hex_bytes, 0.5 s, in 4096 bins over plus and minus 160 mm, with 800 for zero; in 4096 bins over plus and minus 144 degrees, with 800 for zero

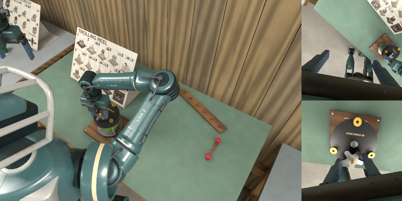R -250 830 622, 0 100 0, 96 0 -26, 51. L -537 575 723, 0 100 0, 99 0 -11, 110. Base. Camera 990, -2 77 64, 100 3 0

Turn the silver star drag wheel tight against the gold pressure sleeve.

8007FF802802802B65961800800800800800800000800800800
